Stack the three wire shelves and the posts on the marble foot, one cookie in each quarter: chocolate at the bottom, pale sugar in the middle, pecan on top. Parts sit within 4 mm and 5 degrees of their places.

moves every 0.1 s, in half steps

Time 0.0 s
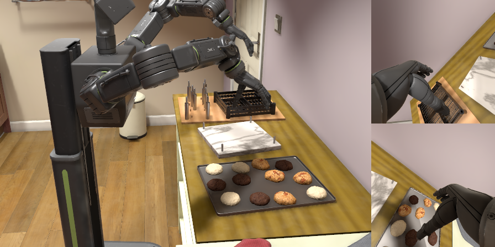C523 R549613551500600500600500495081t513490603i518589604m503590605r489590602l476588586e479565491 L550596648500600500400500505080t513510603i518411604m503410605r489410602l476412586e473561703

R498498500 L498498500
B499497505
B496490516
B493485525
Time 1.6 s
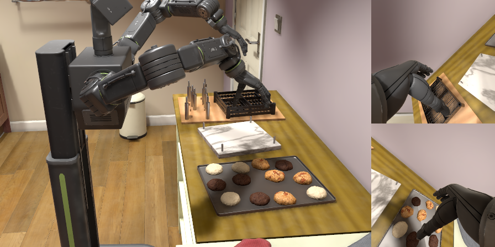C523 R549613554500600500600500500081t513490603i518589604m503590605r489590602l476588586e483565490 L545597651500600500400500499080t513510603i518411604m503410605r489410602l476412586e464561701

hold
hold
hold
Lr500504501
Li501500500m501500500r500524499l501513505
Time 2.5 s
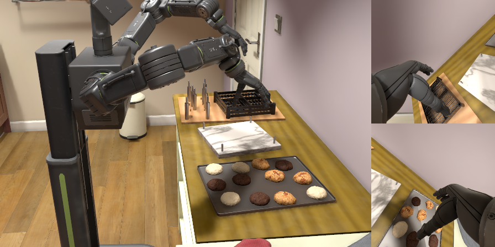C523 R549613553500600500600500500081t513490603i518589604m503590605r489590602l476588586e483565490 L545596651500600500400500499080t513510603i520411604m505410605r492466562l482468562e464561701

Lr500500489
hold
Lr500500499l501500498
Ri499500500m500489500r500496501
Ri497500500m500467492r500476499l501487505
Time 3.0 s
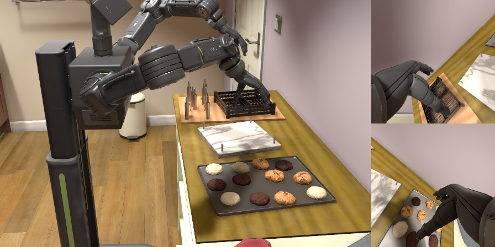C523 R549613553500600500600500500081t513490603i517589604m503583605r489587603l476588586e483565490 L545596651500600500400500499080t513511603i520411604m505410605r492466556l483468552e464561701

Ri496500500m501452473r501449481l504461502 Ll500500499
Ri496500500m502460461r502450459l506447481
Rm502480466r503471456l505460461
Rm501495482l503483465 Ll500499499
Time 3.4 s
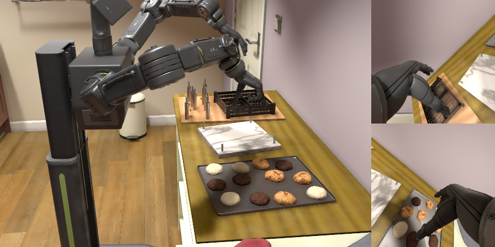C523 R549613553500600500600500500060t513490603i513588604m505537566r492533561l482532562e483565490 L545596651500600500400500499080t513511603i520411604m505410605r492466556l482468551e464561701

hold
Rm500500498
Rr500500499l501500498 L499504504500502500500t500496501i500507501m500504500
L505516513500506500500t500490501i500513501m500510500
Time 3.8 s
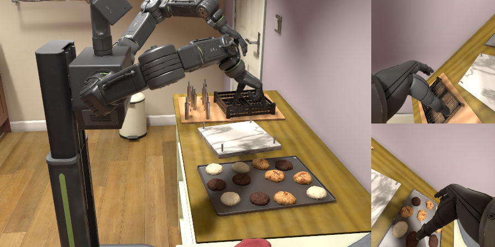C523 R549613553500600500600500500060t513489603i513588604m505537562r491534556l482532552e483565490 L545597651500600500400500500080t513508604i520415605m505413605r492466556l482467550e464561701

L512536527500512500500t500489501i500514501m500512500
Rl500500499 L522560548500520500500t500487500i500511500m500512500
L531580564500528500500t500488500i500511500m500512500e502572537
L536594576500534500500t500488500i500511500m500512500
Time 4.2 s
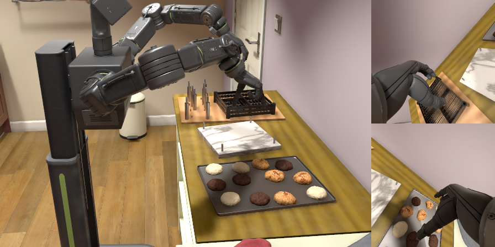C523 R549613553500600500600500500060t513489603i513588604m505537562r491534556l482532551e483565490 L549607659499600500401499513050t513493605i520431606m505428605r492466556l482467550e465568705

Rl500501499 L539602581500536498500t500493500i500504500m500511500
L539604582500536498500t500495500i500505500m500505500
L539604582500536498500t500497500m500504500
L539604582500536498500t500497500
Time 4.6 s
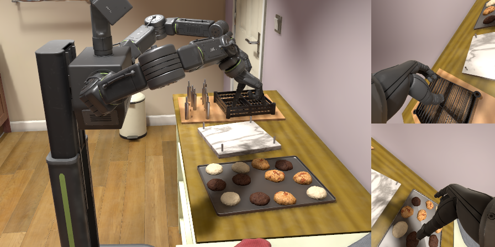C523 R549613554500600500600500500060t513489603i513588604m505537562r491534556l482533550e483565489 L556625673499600500406499534037t513487605i520437606m505437605r492466556l482467550e465580710

L539604582500534498500i500502500
L539600581500534498500t501488498i500506499m500507498r500500498l500500499
L533588571500530498500t500499500i500500499m500501500r500500499l501500500
L527568553500524498500i500498500m500499500r500500501l500500501e534532485
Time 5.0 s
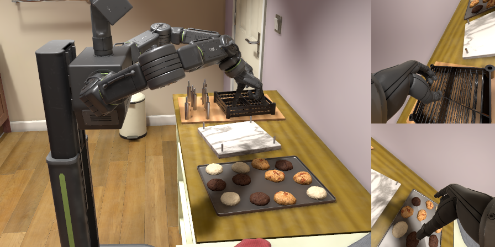C523 R549613554500600500600500500060t513489603i513588604m505537562r491534556l482533550e483565489 L563642686499600499414500551028t513481604i520440605m505440605r492466555l482467550e470589709

L517544535500516498500t499504501r500500501l500500501e525520487
L508522518502510498500e517506489
Le510504494
hold
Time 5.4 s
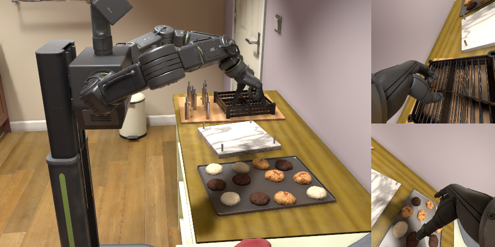C523 R549613554500600500600500500060t513489603i513588604m505537562r491534556l482533550e483565489 L565646690500600500417500556033t512484605i520438605m505438605r492466556l482467550e473591708

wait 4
L497498497
L495496497
hold
L497496497
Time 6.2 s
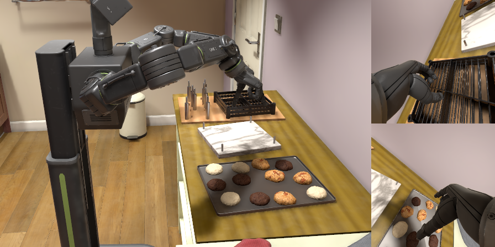C523 R549613554500600500600500500060t513489603i513588604m505537562r491534556l482533550e483565489 L565646690500600500417500556033t512484605i520438605m505438605r492466556l482467550e473591708

hold
hold
L497512495
L497526495
L497542495498500498500
